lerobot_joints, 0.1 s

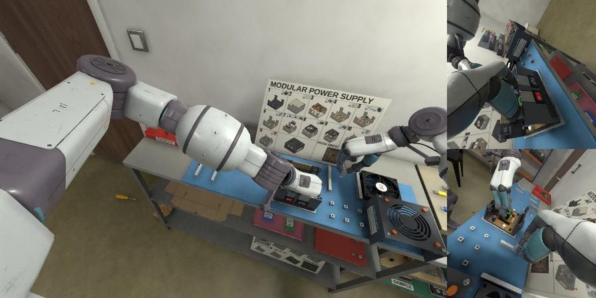R joints 56 55 -45 93 98 -76 -62, 644 -304 954, 0 1 -100, 8 100 1, 0, tips 22 45 153, 24 75 155, 9 56 79. L joints 95 25 -114 116 18 -40 30, 554 -151 915, 53 -4 -85, -1 100 -6, 25, tips 21 -27 153, 22 -89 154, 9 -54 93. Torso joints 541. Base. Head 14 48. Camera 140 19 1517, 64 16 -75, 25 -97 0
{"right_j1.pos": 56.2, "right_j2.pos": 55.2, "right_j3.pos": -45.2, "right_j4.pos": 92.6, "right_j5.pos": 98.1, "right_j6.pos": -75.5, "right_j7.pos": -62.0, "right_grip.pos": 0, "right_thumb_x.pos": 22.0, "right_thumb_y.pos": 44.8, "right_thumb_z.pos": 153.3, "right_index_x.pos": 23.8, "right_index_y.pos": 74.6, "right_index_z.pos": 154.9, "right_middle_x.pos": 9.0, "right_middle_y.pos": 55.8, "right_middle_z.pos": 78.9, "left_j1.pos": 94.7, "left_j2.pos": 25.2, "left_j3.pos": -113.9, "left_j4.pos": 116.5, "left_j5.pos": 18.3, "left_j6.pos": -39.8, "left_j7.pos": 29.6, "left_grip.pos": 21, "left_thumb_x.pos": 21.4, "left_thumb_y.pos": -26.7, "left_thumb_z.pos": 153.2, "left_index_x.pos": 22.0, "left_index_y.pos": -89.1, "left_index_z.pos": 154.4, "left_middle_x.pos": 8.8, "left_middle_y.pos": -54.3, "left_middle_z.pos": 93.1, "t1.pos": 541.1, "forward.pos": 0.0, "left.pos": 0.0, "turn_left.pos": 0.0, "pan.pos": 14.3, "tilt.pos": 48.3}

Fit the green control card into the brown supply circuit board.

{"right_j1.pos": 56.2, "right_j2.pos": 55.2, "right_j3.pos": -45.2, "right_j4.pos": 92.6, "right_j5.pos": 98.1, "right_j6.pos": -75.5, "right_j7.pos": -62.0, "right_grip.pos": 0, "right_thumb_x.pos": 23.0, "right_thumb_y.pos": 52.6, "right_thumb_z.pos": 151.2, "right_index_x.pos": 24.8, "right_index_y.pos": 67.6, "right_index_z.pos": 152.9, "right_middle_x.pos": 9.0, "right_middle_y.pos": 55.8, "right_middle_z.pos": 79.1, "left_j1.pos": 94.7, "left_j2.pos": 25.0, "left_j3.pos": -113.9, "left_j4.pos": 116.3, "left_j5.pos": 18.4, "left_j6.pos": -39.7, "left_j7.pos": 29.6, "left_grip.pos": 20, "left_thumb_x.pos": 21.4, "left_thumb_y.pos": -28.7, "left_thumb_z.pos": 153.2, "left_index_x.pos": 22.0, "left_index_y.pos": -88.9, "left_index_z.pos": 154.4, "left_middle_x.pos": 8.7, "left_middle_y.pos": -54.4, "left_middle_z.pos": 93.3, "t1.pos": 541.1, "forward.pos": 0.0, "left.pos": -0.1, "turn_left.pos": 0.0, "pan.pos": 14.3, "tilt.pos": 48.3}
